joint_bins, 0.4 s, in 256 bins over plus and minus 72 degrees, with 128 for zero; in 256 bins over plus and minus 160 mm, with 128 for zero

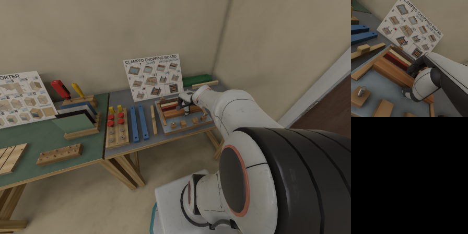R joints 22 -14 136 43 23 -68, 533 -107 57, 17 -2 -98, 98 -1 17, 43, tips 22 34 176, 34 99 178, 9 99 178, -14 61 80, -31 59 72. Torso joints 369. Base. Head -19 47. Camera 16 130 595, 65 -22 -73, -33 -94 0

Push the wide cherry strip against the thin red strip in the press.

131 124 133 155 127 101 121 127 120 128 128 135 128 128 134 128 128 125 136 128 126 133 128 128 128 128 128 128
